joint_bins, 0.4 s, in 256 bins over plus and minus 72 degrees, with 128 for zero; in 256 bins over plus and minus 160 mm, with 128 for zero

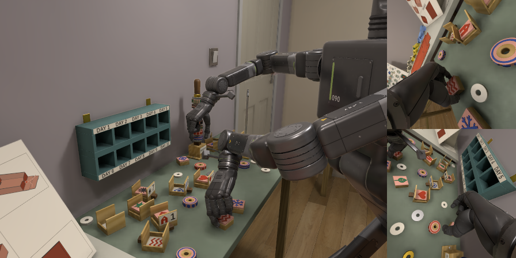R joints 86 84 -100 112 84 -39 -2, 421 -361 143, 0 0 -100, 87 50 0, 35, tips 15 13 124, 15 81 126, 6 43 74, -10 40 66, -22 39 59. L joints 68 -2 -101 77 46 -110 117, 415 5 19, -20 23 -95, -76 -65 0, 27, tips 15 -18 124, 15 -76 125, 6 -44 74, -10 -40 66, -22 -39 59. Torso joints 307. Base. Camera 599 687 499, -14 -95 -29, -99 15 -1

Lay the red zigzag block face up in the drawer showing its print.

128 128 128 128 128 128 128 93 128 128 128 128 128 128 128 128 128 128 128 128 128 128 128 128 128 128 128 128 128 128 26 129 117 126 129 138 126 128 128 125 127 128 126 129 127 126 128 128 128 128
